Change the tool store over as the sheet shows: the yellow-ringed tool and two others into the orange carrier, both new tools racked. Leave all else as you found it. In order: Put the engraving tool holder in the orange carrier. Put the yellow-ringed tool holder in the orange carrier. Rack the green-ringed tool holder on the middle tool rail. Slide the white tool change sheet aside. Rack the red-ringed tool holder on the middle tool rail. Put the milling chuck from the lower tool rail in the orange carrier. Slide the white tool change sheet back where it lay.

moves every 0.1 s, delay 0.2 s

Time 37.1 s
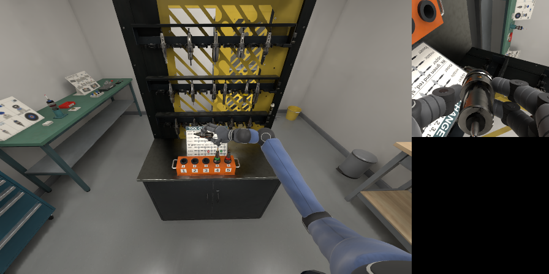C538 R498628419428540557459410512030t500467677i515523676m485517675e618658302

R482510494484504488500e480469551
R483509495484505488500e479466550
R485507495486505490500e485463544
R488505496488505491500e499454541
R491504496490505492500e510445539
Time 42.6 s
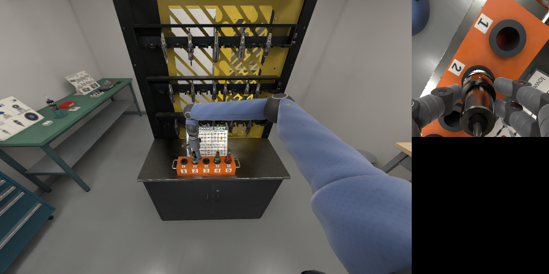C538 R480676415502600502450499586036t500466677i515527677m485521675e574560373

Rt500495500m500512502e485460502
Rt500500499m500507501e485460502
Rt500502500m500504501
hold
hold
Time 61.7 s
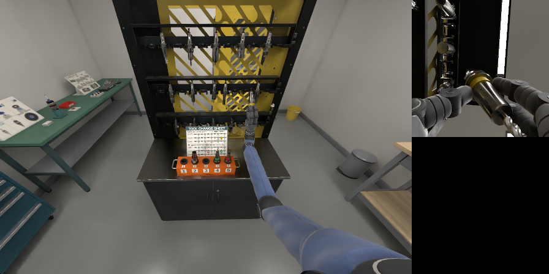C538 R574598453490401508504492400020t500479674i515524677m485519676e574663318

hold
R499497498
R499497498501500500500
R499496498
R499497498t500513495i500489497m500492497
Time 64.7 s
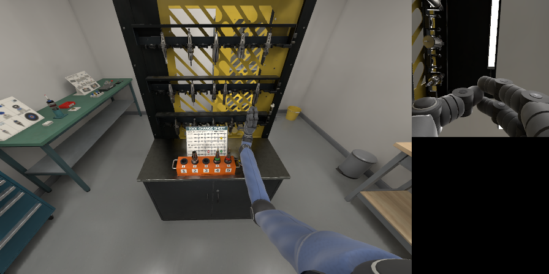C538 R574599447496400503504497400000t500494675i515505677m485505677e566667315

Rt500505497i500495498m500495498
Rt500499500i500500501m500500501
Rt500498501i500501501m500501501
Rt500499500i500501500
R498498499
hold
R498499499
hold
R499498499t500501500i500499500
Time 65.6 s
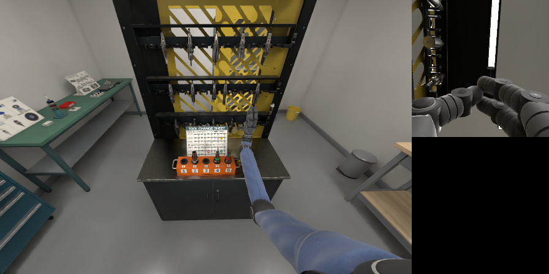C538 R574599447496400503504497400000t500492675i515505677m485505678e566666316

hold
R499498498500499498500i500499500
R499502499498496493500t500490502i500510502m500510502
R499507499495493487500t500477502i500529502m500529502
R500509499493492484500t500463501i500535501m500534501
R499508500493492483500t500471500
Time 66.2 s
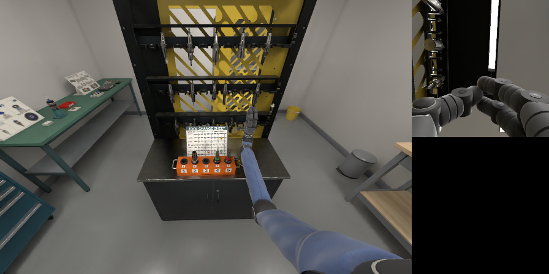C538 R573600448492400504507495400000t500491676i515506678m485507678e570666315

R498508500494492482500t500479499i500521498m500521498
R497508500494492482500i500512499
R497507500493493482500m500508499
R497507500492493482500
R498507499492493482500
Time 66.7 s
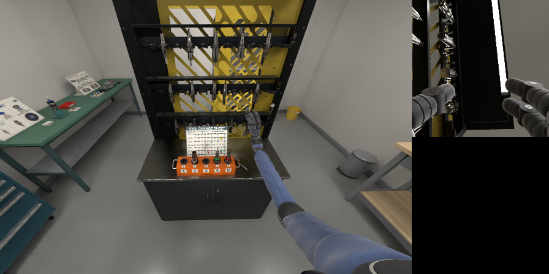C538 R572606449463408512517480403070t500452677i515545678m485545678e598662310

R497507499493493482500
R497507500493493482500
R496507500492493481500
R496507499492494481500
R497505499492494482500
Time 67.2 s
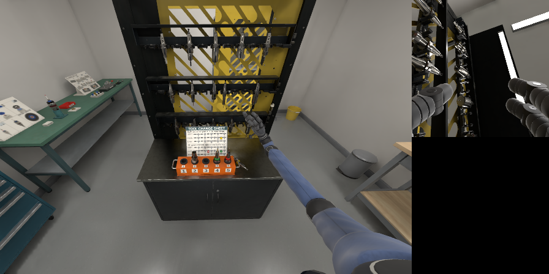C538 R569611449436425517521462410074t500451677i515548678m485548678e625649309

R496507499492494482500
R496506499492495481500
R495506499492496481500
R495506499491496481500
R495507499491496481500
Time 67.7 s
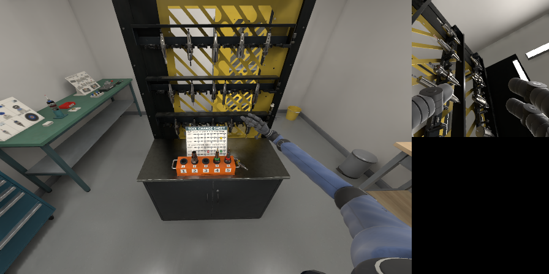C538 R567617450415451518515444419074t500451677i515548678m485548678e646628310

R494506498492496481500
R494506498492497481500
R494506498491497481500
R493507497491498481500
R492507497491499481500
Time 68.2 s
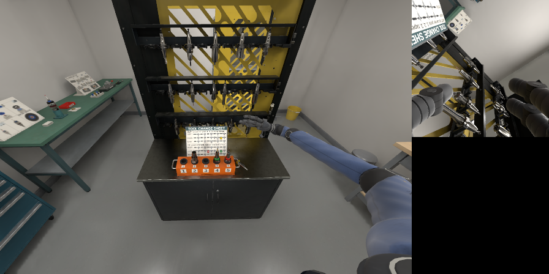C538 R564623450403483517500430429074t500451677i515548678m485548678e658604314

R493507497491499480500
R492507497492499480500
R492508497492500481500
R491508496492501481500e496467516
R491508496492501481500e493468517
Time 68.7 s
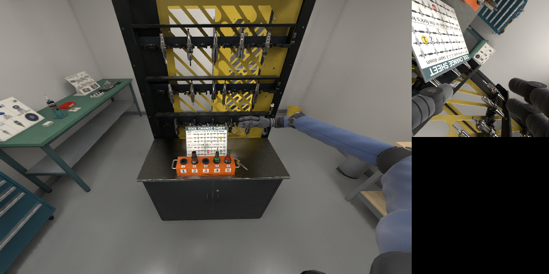C538 R561629449403518515477423441075t500451677i515548678m485548678e662583320

R491508496492502481500e491473517
R490510495492502481500e489476518
R491510495492503481500
R491511495493504481500
R491511495493504481500
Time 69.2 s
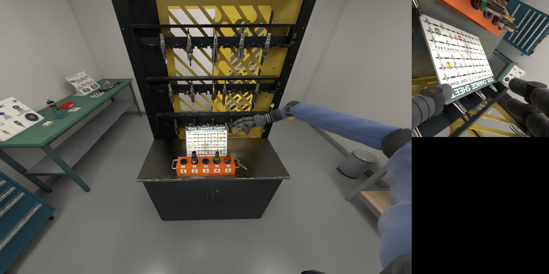C538 R557636447414550513450427453075t500451677i515548678m485548678e660568326

R490512495493505481500
R490513495493505481500
R491514494494506482500
R492515494494506482500
R492516494494506482500
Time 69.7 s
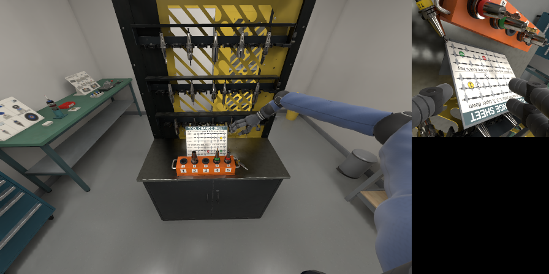C538 R554643445436576512425442467075t500451677i515548678m485548678e653559334

R491518495494506481500
R492519495494507482500e467490526
R493520494494507482500
R494521494494507482500
R494523494494507482500
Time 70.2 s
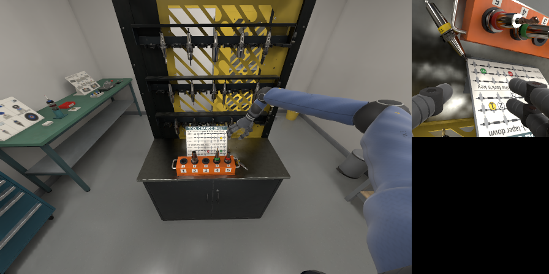C538 R552654442465593508408466482075t500451677i515548678m485548678e641554345

R495525494494507481500e452491531
R496524495495506483500
R497514497497504489500e464486519
Re481491508
hold
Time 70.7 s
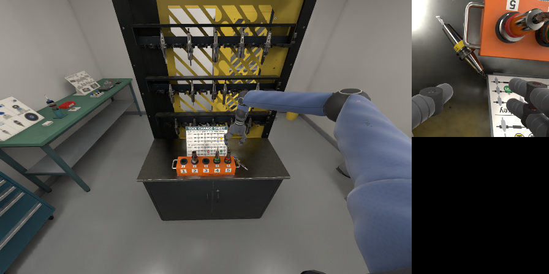C538 R551667440496600501400496496075t500451677i515548678m485548678e621550358

hold
R498510500
R497527498
R497535498
R498533498500499499500
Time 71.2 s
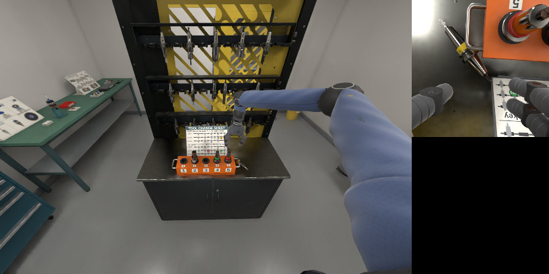C538 R551669440499600500400499498075t500451677i515548678m485548678e617547361

R499532498
R499529498e492516502
R499525497
R499520498
R501516499
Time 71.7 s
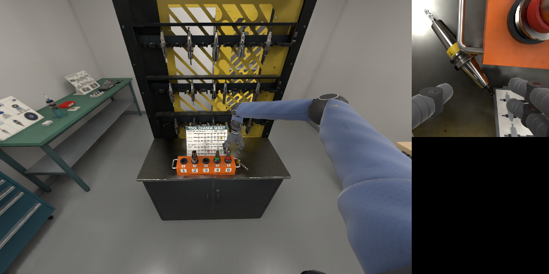C538 R551687439500600499400500497075t500451677i515548678m485548678e613557362

R503513499
R506507500
R510503500
R513500500
R514499500t500503500i500497500m500497500
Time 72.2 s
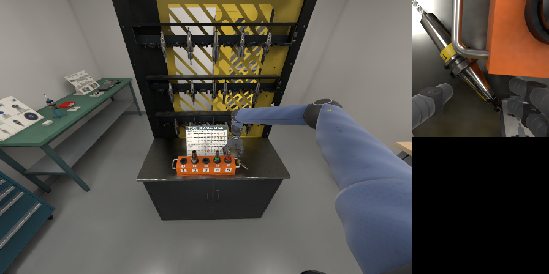C538 R552696439500600499400500497075t500451677i515548678m485548678e612562362

R514499501t500505500
R514499502t500511499i500492499m500492499
R514499504t500502500i500498500m500498500
R515499505t500505499i500496499m500495499
R516499505t500499500i500499500m500499500
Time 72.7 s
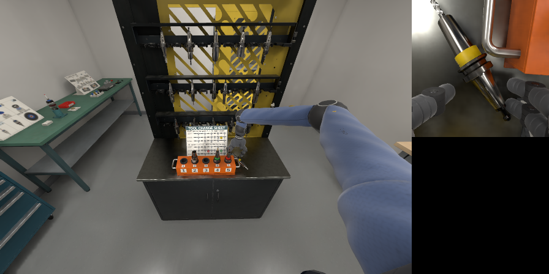C538 R560697441500600499400500497067t500456677i515545678m485545678e616562360

R517499505t500499500
R516499505501501500500m500500501e500502501
R515499506e499500500
R516498506500502500500
R515498505500502500500t500503500i500497500m500496500
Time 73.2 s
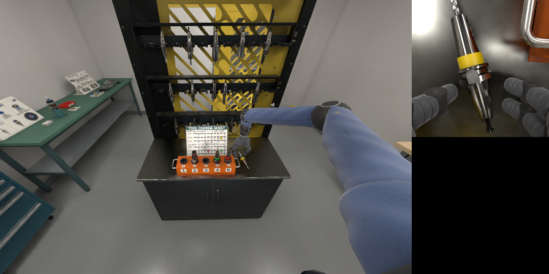C538 R569697444500600499400500497062t500457676i515542678m485542678e618562359

R515499505t500504500m500497500
R515498504501502499500t500503500m500497500
R514498503t500505500i500496500m500496500
R513498503500502500500t500500501i500499500m500499500
R514498503500502500500t500499500
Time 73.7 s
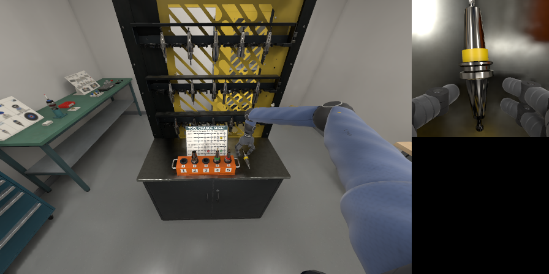C538 R577698447500600500400500500057t500460676i515539678m485539678e620562358

R513498502500502500500t500498500
R512498501500502500500
R510498501
R509498500500501500500
R508498500500502500500
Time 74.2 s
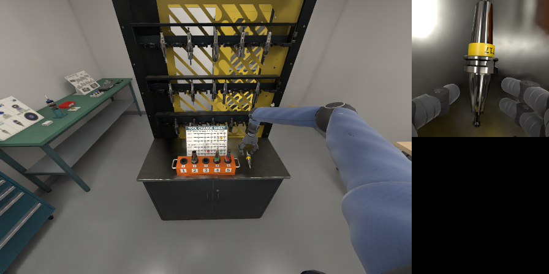C538 R585698449500600500400500504056t500460677i515538678m485538678e621563358

R508498500
R507498500501501499500
R505498500
R501498499500501500500
hold
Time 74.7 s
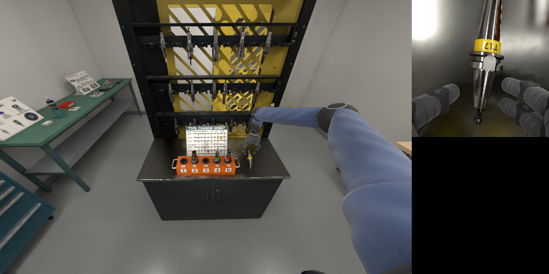C538 R589698450500600500400500506056t500460677i515538678m485538678e623563357

hold
R499498498501500499500t500499500i500501500m500501500
R499499493507503499500t500497500i500504500m500503500
R498500487513505498500e534498479
R499500481514506499500
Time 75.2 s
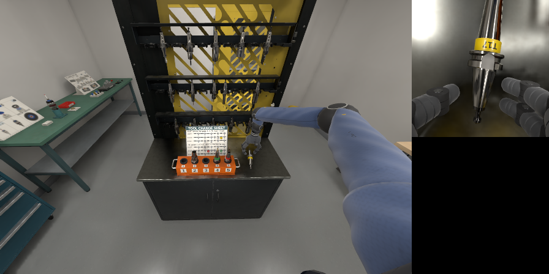C538 R590698450500600500400500507056t500460677i515538678m485538678e623563356

R496499481511505499500
R496502481506503500500m500501500
R495503481
R497503480
R496502480t500504500i500496500m500497500
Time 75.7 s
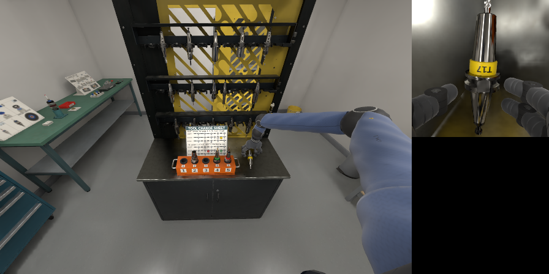C538 R588699443503598519401501515061t500457676i515542678m485541678e639562347

R497502483t500503500i500498500m500498500
R498500489t500509499i500493500m500493499
R498499494t500502500i500499500m500498500
R498499497t500507498i500494499m500494499
Rt500497500i500501500m500501500
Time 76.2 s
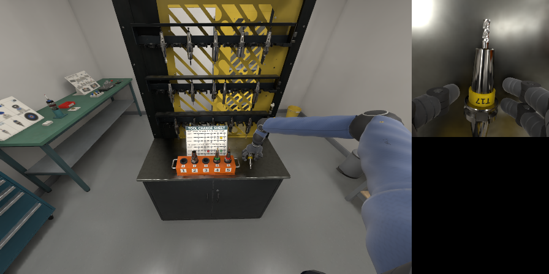C538 R588701434503598519401500516055t500461676i515539678m485539678e644563342

Rt500504500i500496500m500496500
R499498499i500496501m500496501
Rt500503501
Rt500503500i500496500m500500501
Rt500504501i500495500m500501500
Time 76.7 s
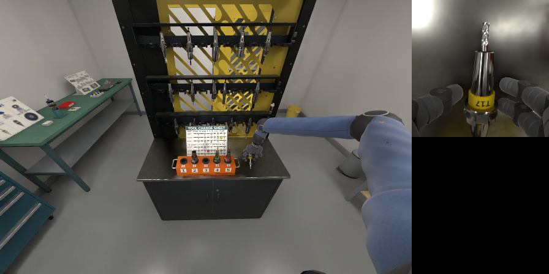C538 R587701434503598519401500516046t500466676i515534678m485534678e644563342

Rt500504500i500495500
Rt500504500i500495500
Rt500505500i500495500
Rt500505500i500495500
Rt500505500i500495500
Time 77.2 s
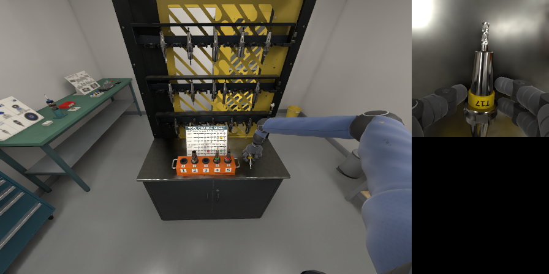C538 R587701434503598519401500516038t500471677i515528678m485534678e644563342

Rt500499500i500495500
Rt500508497i500494498m500492498
Rt500517493i500488495m500485496
Rt500525489i500483493m500480494
Rt500524490m500482495
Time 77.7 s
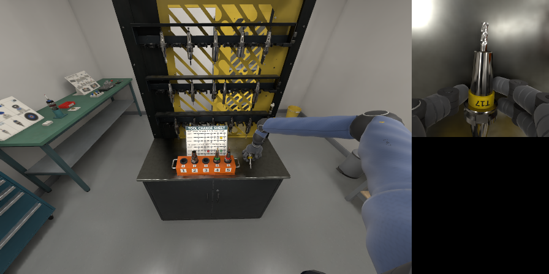C538 R587701434503598519401500516032t500474677i515524678m485534678e644563342

Rt500521492i500485495m500484496
Rt500516495i500489497m500488497
hold
hold
hold
hold
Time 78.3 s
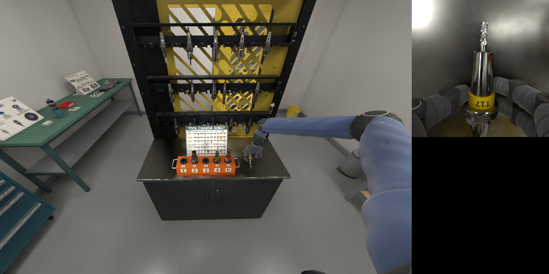C538 R587701434503598519401500516029t500476676i515523677m485532678e644563342

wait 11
R499495499
R499492499
R499488499t500518493i500488496m500486497
R499485499t500520492i500486495m500484496
R499483498t500522491i500485495m500482495e501493500
R499482498t500523490i500484494m500481494e501491500
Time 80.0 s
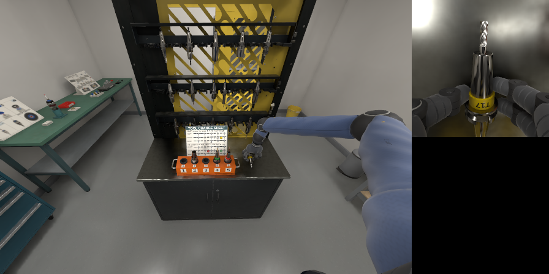C538 R587699434503598519401500515029t500476676i515523677m485533678e644563342

R499477497
R500472496i500483494
R500471495
R499471495
R499472495i500479492m500490498
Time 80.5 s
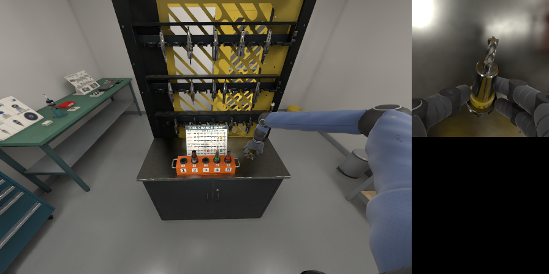C538 R587689433503598519401500515027t500477676i515523678m485530677e647557340

R499475495t500519492i500477490m500494499
R499484496t500515494i500476491m500491498
R500496498t500507498i500492498m500491498e497498503
Rt500506499i500494500
R499500500t500490508i500506506m500505505
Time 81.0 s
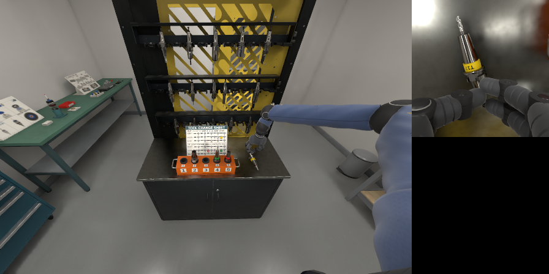C538 R587677432503598519401500515000t500496668i515507672m485517674e650552338

Rt500490508i500505505m500506506
Rt500493506i500502503m500504504
Rt500500502i500497501m500498501
Rt500504500m500495500
Rt500503500i500496500m500495500
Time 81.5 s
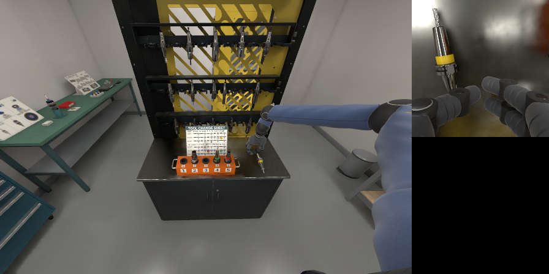C538 R587678432503598519401500515004t500488676i515512678m485517678e649552338

Rm500495500
Rm500495500
Rm500495500
Rt500507497i500495498m500495498
Rt500516493i500488495m500490495
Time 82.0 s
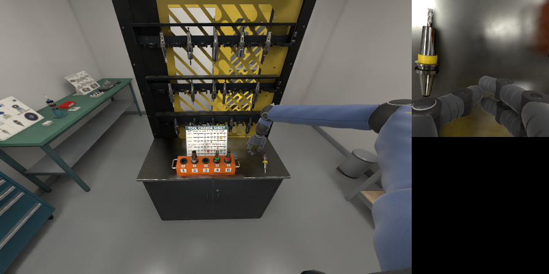C538 R587678432503598519401500515000t500491676i515507678m485510678e649552338

Rt500523487i500481491m500484491
Rt500515492i500487494m500490495
Rt500507497i500493497m500496498
Rt500502499i500497499m500499500
Rt500498500i500501500m500503501
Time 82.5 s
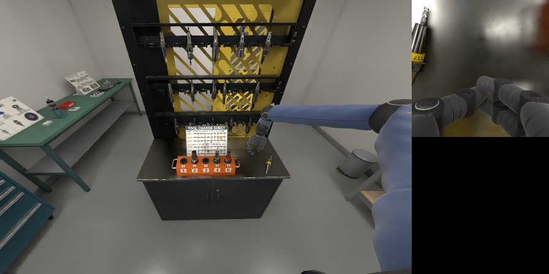C538 R587678432503598519401500515000t500496675i515505677m485506676e649552338

Rt500498500
hold
Ri500499500
hold
Rm500499500
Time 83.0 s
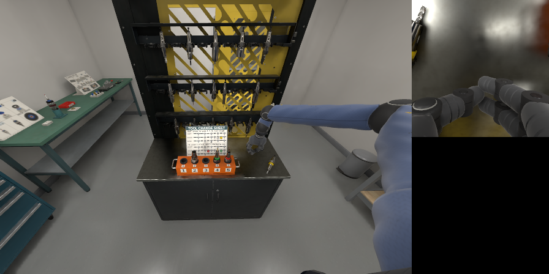C538 R587678432503598519401500516000t500494675i515506677m485508677e649552338

hold
Rt500501500
hold
hold
hold
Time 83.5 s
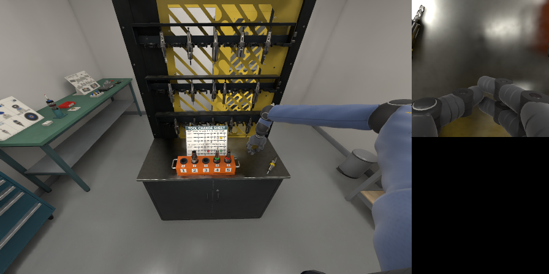C538 R587678432503598519401500516000t500493675i515506678m485508677e649552338

R508498495500504500500t500497500i500503500m500503500
R517498491500508500500t500483502i500516502m500515502
R522499489500510500500t500471502i500528501m500522501
R522499489500510500500t500468500i500532500m500528500
R522498489500510500500t500478499i500522499m500522499
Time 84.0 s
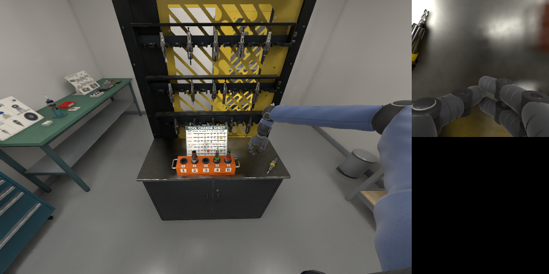C538 R591678430504598519402500521000t500489676i515509678m485512678e652552336

R520498489500509500500i500513499
R520499490500509500500t500496500
R520500490500510499500i500502500e508500492
R521502490500510499500
R519504491500509500500
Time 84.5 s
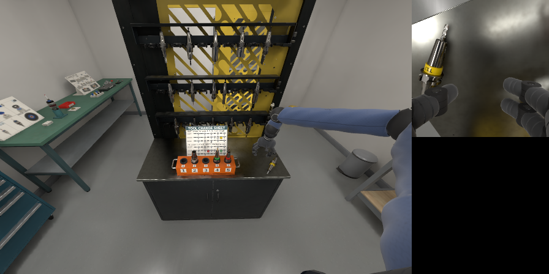C538 R603679425507598518408499538061t500458676i515541678m485541678e658553330

R519505491500508500500
R519505491500508500500
R518505491500508500500
R518505491500509499500
R518504491500509499500
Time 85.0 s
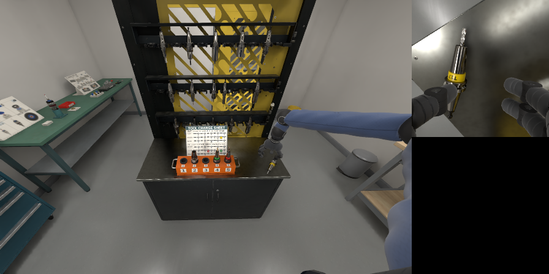C538 R614681421510598516415500553062t500457677i515542678m485541678e663554324

R517504491500508500500
R511502494
hold
R499498499
hold
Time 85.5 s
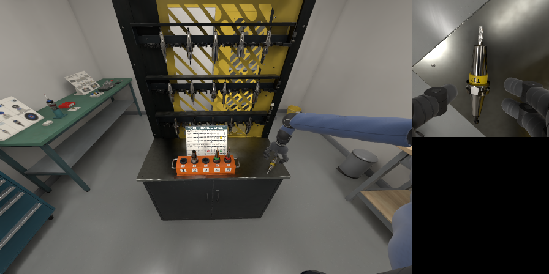C538 R623684417512598515423500564062t500457677i515542678m485541678e666556320

hold
R501508499e496502505
R503517500
R503521501
R503521501500500500500
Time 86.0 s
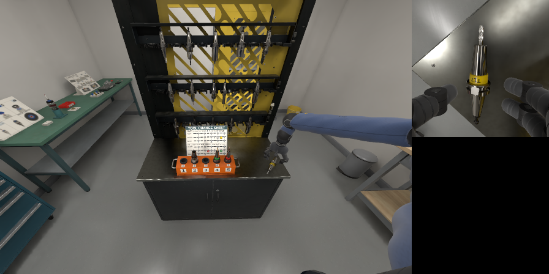C538 R623686417512598515423500564062t500457677i515542678m485541678e666556321

R502518501t500504500i500497500m500498500
R501514500t500502500i500498500
R501511500t500504499i500497499m500497500
R501509500t500499500i500499500m500499500
R500504500t500499500
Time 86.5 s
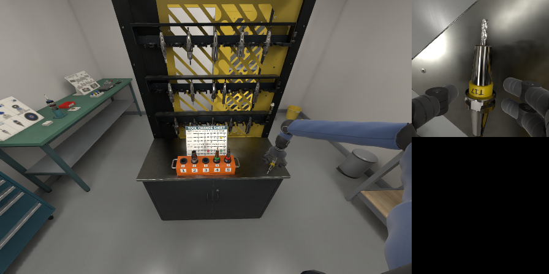C538 R625697418512598514423500564059t500459677i515540678m485540678e663560323

hold
R499499499
hold
hold
hold
hold
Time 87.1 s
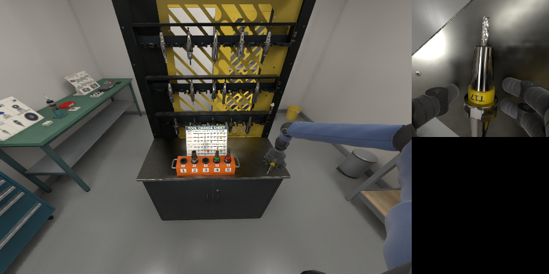C538 R625700418512598515423500564058t500459676i515539678m485539678e663562323

R499500499
R499501499
R499501499
R499498499i500501500
hold
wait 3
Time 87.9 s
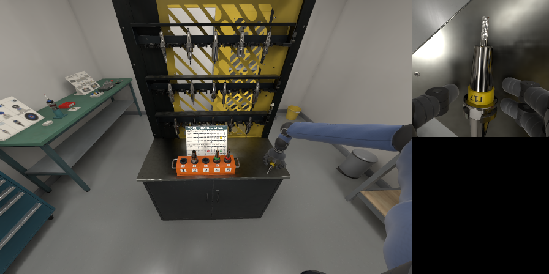C538 R625700419512598515423500564058t500459676i515539678m485539678e663562324

hold
R499497498t500505500i500495500m500495500
hold
R499497498t500505500
Rt500505500i500495500m500495500
Rt500505500i500495500m500495500
Rt500505500i500495500
Rt500505500i500495500m500501500
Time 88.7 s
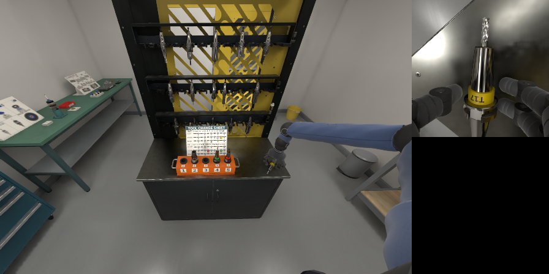C538 R625700418512598515423500564047t500464677i515534678m485534678e663562323

Rt500499500i500495500
Rt500499500i500495500
Ri500495500
Ri500495500
Rt500504499i500498499m500497499
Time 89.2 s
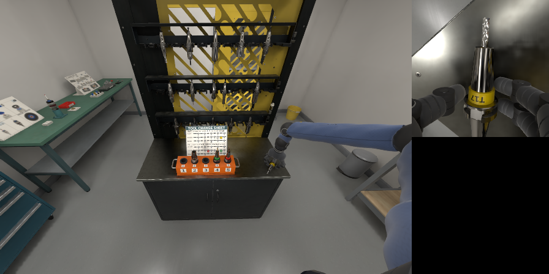C538 R625700418512598515423500564041t500467677i515527678m485534678e663562323

Rt500513496i500492497m500491498
Rt500515496i500491497m500489498
Rt500515495i500489496m500489497
Rt500513496i500490497m500487497
Rt500511496i500491497m500488497
